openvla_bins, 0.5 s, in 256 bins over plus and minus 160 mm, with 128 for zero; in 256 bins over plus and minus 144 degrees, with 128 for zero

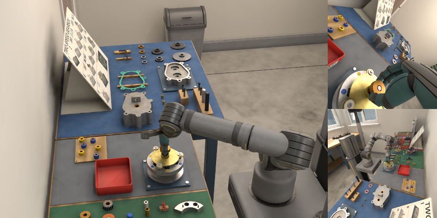R 4 118 1373, 1 83 56, -8 -56 83, 23, tips 15 21 104, 20 57 105, 5 57 105. Base. Camera 979, -1 -83 -56

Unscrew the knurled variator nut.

128 127 128 128 85 99 28 125 114 137 129 135 131 128 134 132 128 128 128
